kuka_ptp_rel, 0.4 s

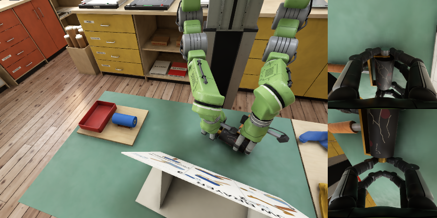R joints -12 -1 63 31 73 -143 100, 456 -45 30, -34 20 -92, 81 -43 -40, 15, tips 19 -15 146, 18 16 146, -18 6 142, -18 -6 142. L joints -17 -5 60 46 135 127 -60, 514 68 32, 0 0 -100, 85 -53 0, 16, tips 19 22 146, 18 -10 147, -18 -40 146, -18 36 146. Torso joints 686. Base. Camera 884 -123 603, -65 -20 -73, -21 97 -8

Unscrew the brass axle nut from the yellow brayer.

R: PTP_REL {A1 -20.89, A2 -26.59, A3 4.73, A4 28.25, A5 -52.18, A6 28.35, A7 -2.55}
R: GRIP(0.0)
L: PTP_REL {A1 0.01, A2 0.72, A3 -1.70, A4 1.37, A5 -0.46, A6 0.73, A7 -0.47}
L: GRIP(1.0)
